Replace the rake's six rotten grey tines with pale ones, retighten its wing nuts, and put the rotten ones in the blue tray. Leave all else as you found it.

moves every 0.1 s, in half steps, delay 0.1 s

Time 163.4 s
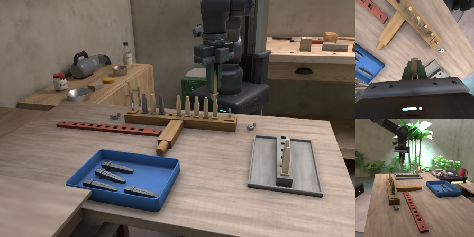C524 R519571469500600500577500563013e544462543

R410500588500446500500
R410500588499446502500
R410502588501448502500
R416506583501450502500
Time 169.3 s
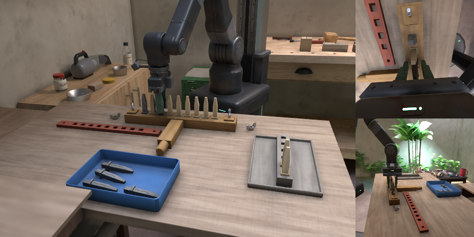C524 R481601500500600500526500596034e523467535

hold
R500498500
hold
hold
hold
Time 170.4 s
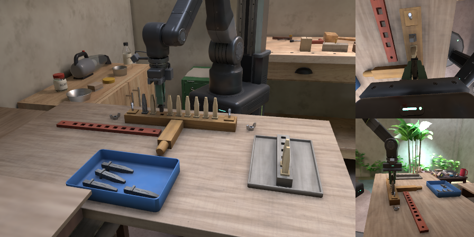C524 R481588500500600500526500596013e530462545

R494412445505500514500
R492446413507500521500
R487478393508502525500
R486500382507502527500
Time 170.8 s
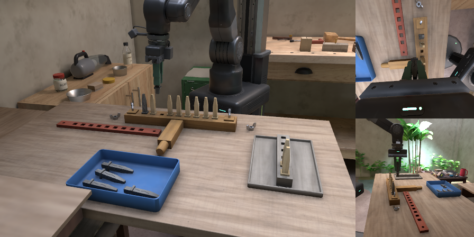C524 R480573486488599504527500596013e533463541

R488506383507500529500
R488508385505500528500
R488508385505500528500
R488508385507500529500
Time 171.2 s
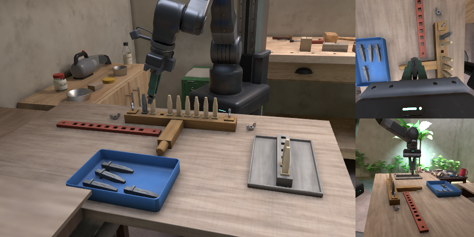C524 R477574461468594510528500596013e532472521

R488508385507500529500
R488508385507500527500
R489508387507500527500
R488510389507500529500
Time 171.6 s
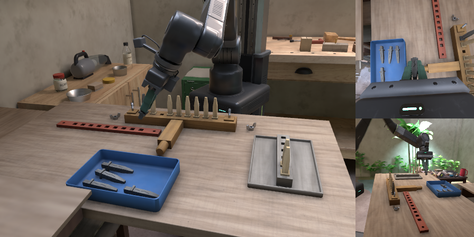C524 R474576435450585515528499596013e533487500

R488518391505500528500
R489542404506500524500
R490564421505500520500
R494570453503500513500
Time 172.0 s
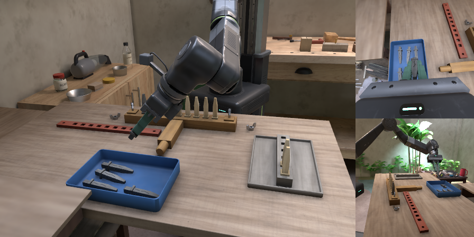C524 R472582413435574520529499596013e534510481

R497560481
R499534498
hold
hold
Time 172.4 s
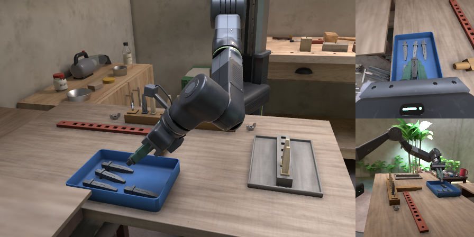C524 R471593408432571520529500596013e534517477

hold
hold
hold
R499498504
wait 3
R499528504
R499556504
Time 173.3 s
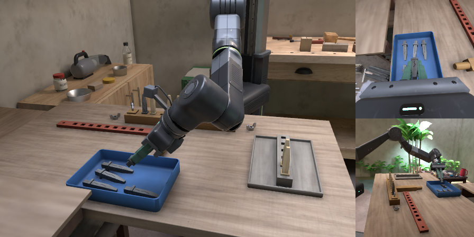C524 R471595408432571520529500596013e534518477

R499560502
R499542502
R501522502
hold
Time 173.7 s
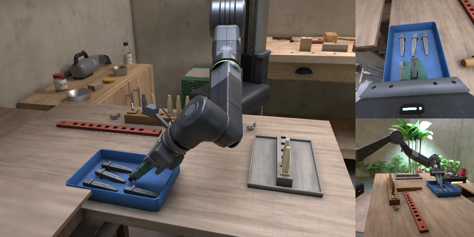C524 R471605408432571521529500596013e533523475

R499498502
hold
R499498504500500500513
hold
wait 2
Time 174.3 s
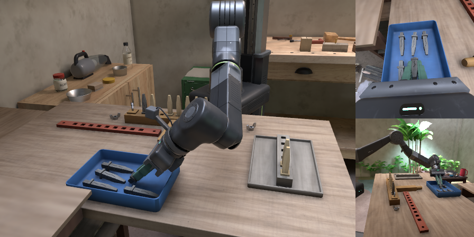C524 R471605408432571521529500596013e533523475

hold
hold
hold
hold
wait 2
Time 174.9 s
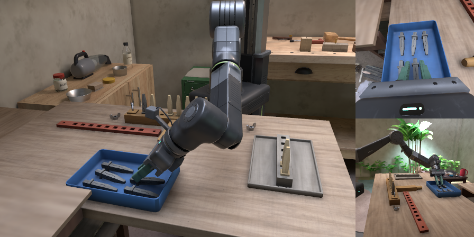C524 R471605408432571521529500596026e533523475

R504466501495500486508
R508432500491502473500
R522404504486508461500
R544402506483516454500
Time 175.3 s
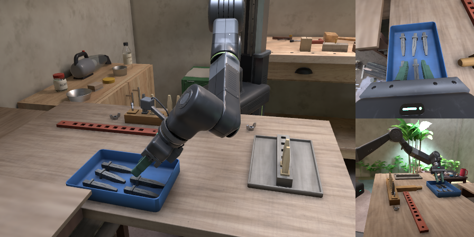C524 R472596408443580518530500595034e532513479

R577414508482532458500
R605440512483548464500
R623470512486558474500
R627490513488562482500
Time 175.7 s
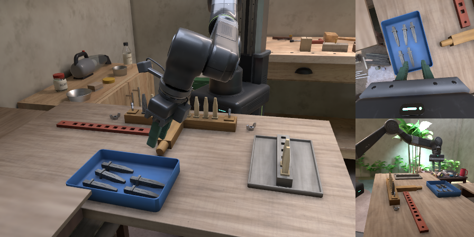C524 R490580409472595517555501584034e536503485

R631500515489564487500
R628500516489564489500
R629500514488564491500
R627500512486564492500
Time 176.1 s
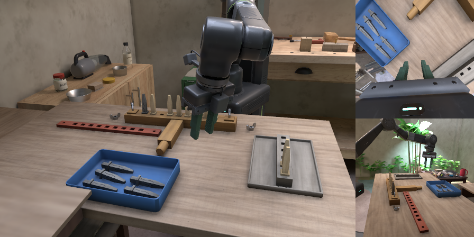C524 R517580412489598517586501550034e545497489

R627500512485564494500
R625500511485564496500
R624502511484564498500
R617506511484560498500
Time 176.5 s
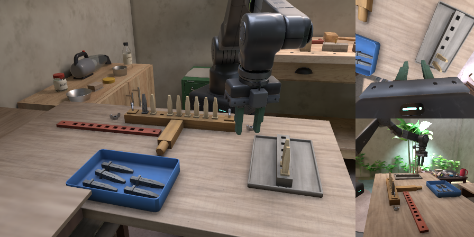C524 R545580413498600508600501505034e556490496

R595514509488548499500
R564520507492534500500
R532516504494518500500
R510504503
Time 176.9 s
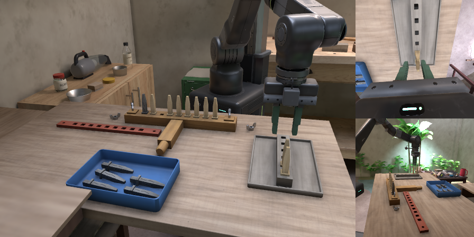C524 R563584414500600501596501473034e563488499

hold
hold
R499524504
R499550504
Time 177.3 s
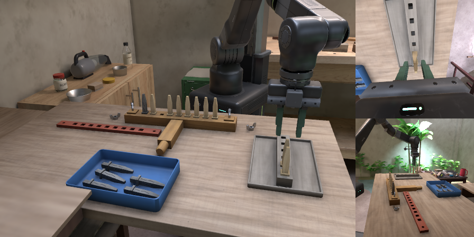C524 R563585414500600500596500472034e563488499

R499566502
R499564502500500500500
R499552502
R499534502
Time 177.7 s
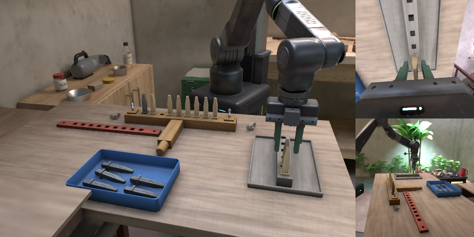C524 R563599415500600500596500472034e564493494

R501516502
R501504504
hold
hold
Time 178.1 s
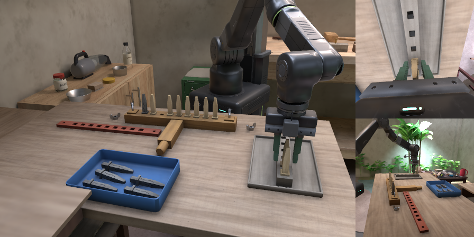C524 R563602415500600500596500472034e564494493

R499498502500500500466
hold
hold
hold
hold
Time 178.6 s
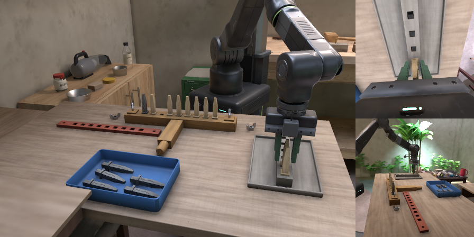C524 R563602414500600500596500472014e564494493

hold
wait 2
R499474502
R499446502
R499414504
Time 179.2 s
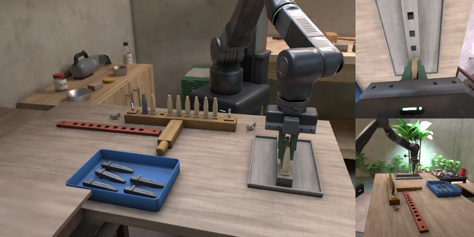C524 R563597414500600500596500472013e563492495

R495394509500498500500
R479390525500488500500
R459402545500476500500
R436436568500466500500
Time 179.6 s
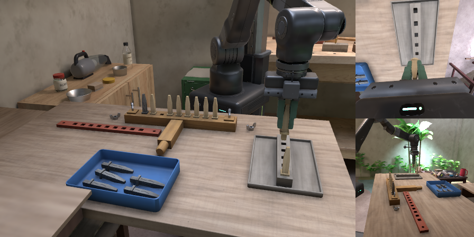C524 R559575419500600499598500481013e560481506

R422468582502458501500
R416488589502454501500
R416494589502454501500
R415498591500454500500
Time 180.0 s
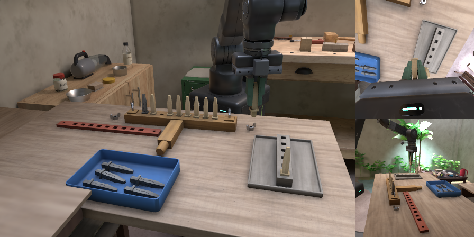C524 R541571437500600500599500514013e551471520

R415498591499454502500
R415498591499452502500
R415498591502452501500
R413498591502454501500
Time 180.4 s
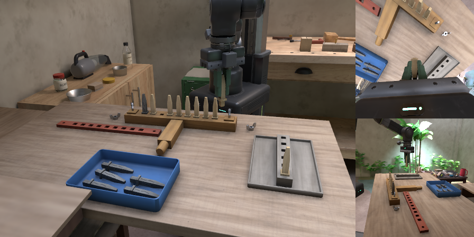C524 R523571456500600500588500547013e545465533

R413498591501454502500
R414498589499452502500
R414500589500452500500
R413500591502454501500
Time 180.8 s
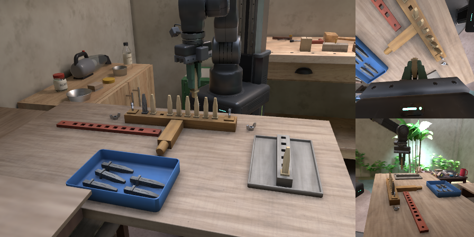C524 R505571475501600499566500575013e540461545

R414498589501454502500
R416500589501454502500
R419508586501454502500
R434518567499464502500
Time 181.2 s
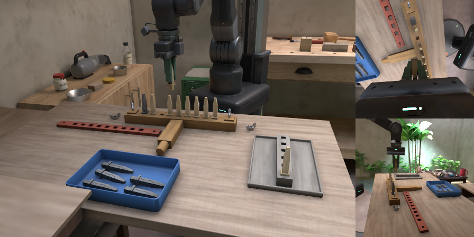C524 R487572494500600500537500593013e536460552

R455526546499476502500
R477518523502488501500
R494506507502496501500
hold
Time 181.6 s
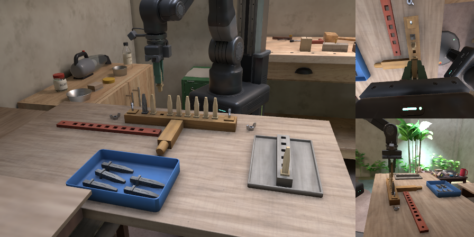C524 R481575501500600500526500597013e534460551

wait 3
R500500500
R501500498
hold
hold
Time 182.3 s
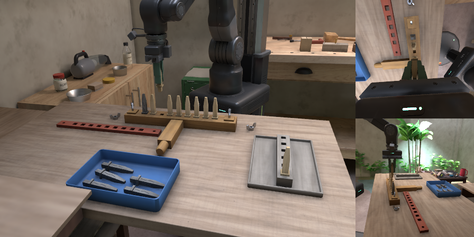C524 R481575500500600500526500596013e533460551

hold
R499534502
R499570502
R500586500
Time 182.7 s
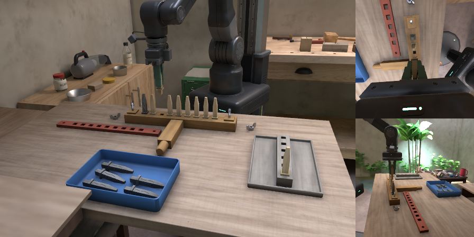C524 R481583500500600500526500596013e530462547

R502584501
R502566501
R499544502
R501532502
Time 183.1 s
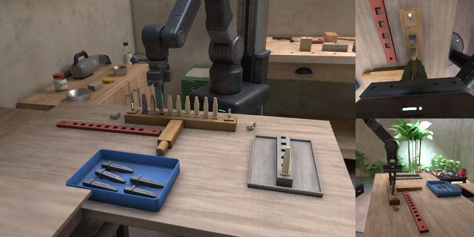C524 R481597500500600500526500596013e524466537

R501528502
R500518500
hold
hold
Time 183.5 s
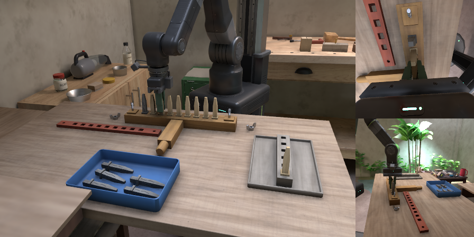C524 R481601500500600500526500596013e522468534

R501498502500500500521
hold
hold
hold
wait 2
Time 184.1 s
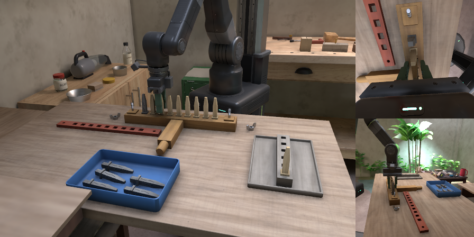C524 R481601500500600500526500596034e522467534

hold
hold
R499468502
R493436502
R468422510
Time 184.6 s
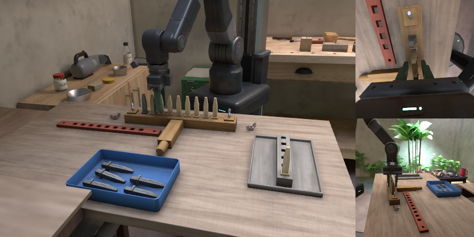C524 R480595500500600500526500596034e525465539

R441430519
R430454521
R440480517
R464496509
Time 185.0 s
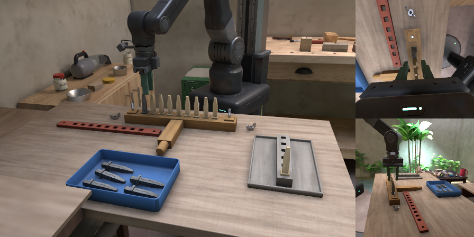C524 R467584504500600500526500596034e523464544

hold
hold
R501498502
R501502502
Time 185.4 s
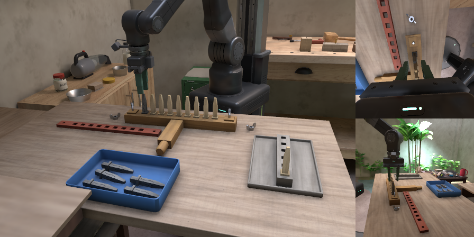C524 R465584504500600500526500596034e522464544

R501522502
R502546501
R500560500
R500562500
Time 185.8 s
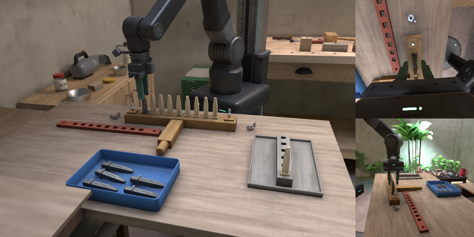C524 R465593504500600501526499596034e518467539

R501550502
R501534502
R501516502
hold
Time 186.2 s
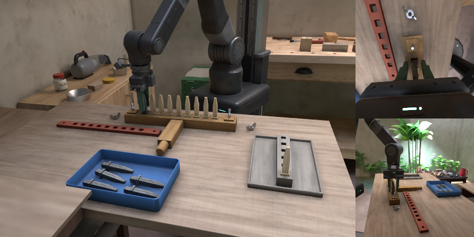C524 R465601504500600501526499596034e514470535

hold
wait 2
R502498501500498500466
hold
hold
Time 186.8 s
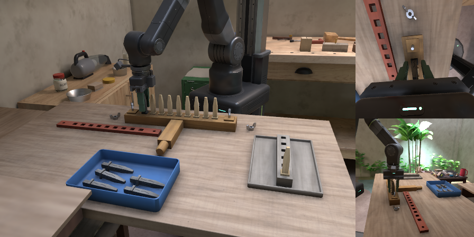C524 R465601504500600501526499597034e514470535

hold
hold
hold
hold
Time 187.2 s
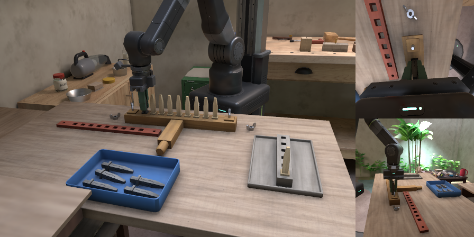C524 R465601504500600501525499597013e514470535

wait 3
R502474501
R500444500
R502412501499500502500
R504394493
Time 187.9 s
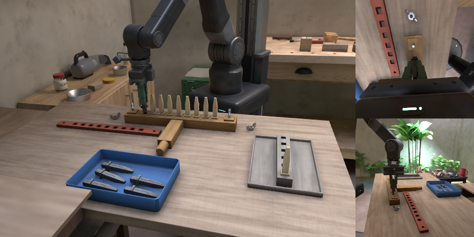C524 R465590504500600500525500597013e520466541

R506396464502502509500
R507416429505502518500
R510454401508500525500
R512486385509500529500
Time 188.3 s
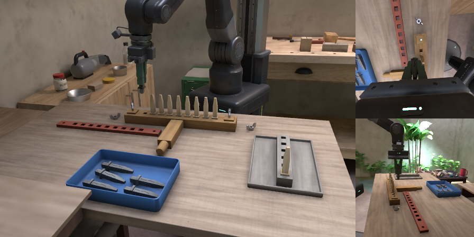C524 R467573491488599504526500597013e528463543

R512506377508502531500
R512508377506500531500
R514510379506500531500
R514508379506500531500
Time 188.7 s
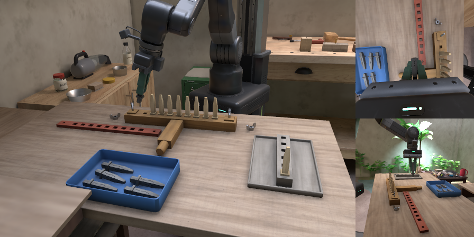C524 R469574464466593510527499596013e530470525

R512508377508500531500
R512508379508500531500
R513512381506500531500
R512518385506500531500
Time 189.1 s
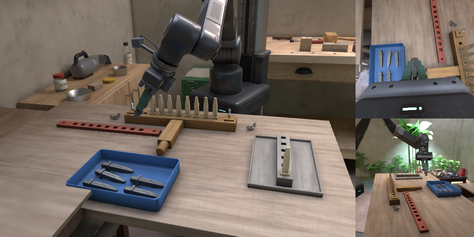C524 R472576438446582516528500596013e533484503

R511540397507502529500
R509562413506500524500
R506570446504500516500
R502564476
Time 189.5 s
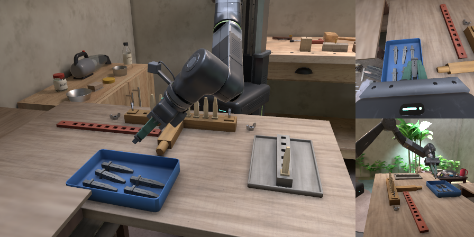C524 R474588419433571521529500596013e536504485

R499538496
hold
hold
hold
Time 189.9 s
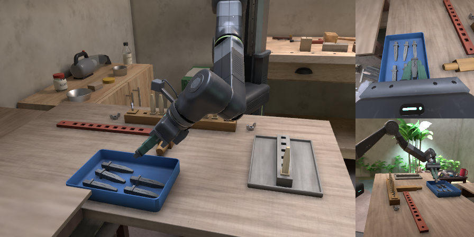C524 R474593418432571520529500596013e536507483

hold
hold
R499498504
R498498506
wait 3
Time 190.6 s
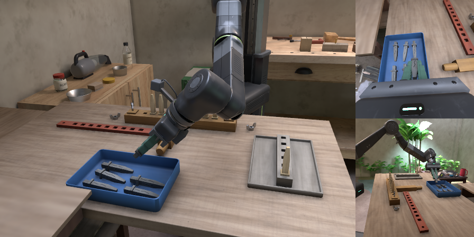C524 R474593418432571520529500596013e535507483

R499528502
R499556502
R499560504
R501544504
R501522504
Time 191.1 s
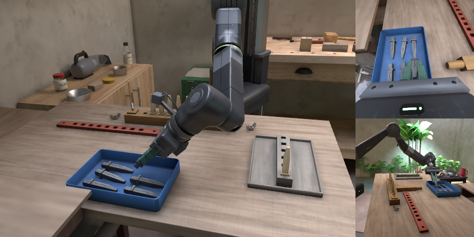C524 R474603418432571521529500596013e535512480

hold
hold
R499498502500500500513
hold
hold
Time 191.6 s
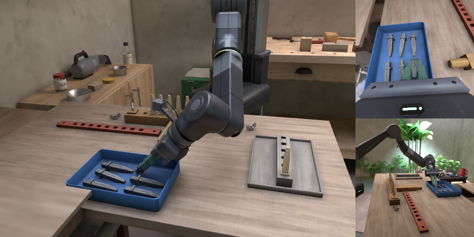C524 R474605418432571520529500596013e535513479

hold
hold
hold
R504470501495500488508
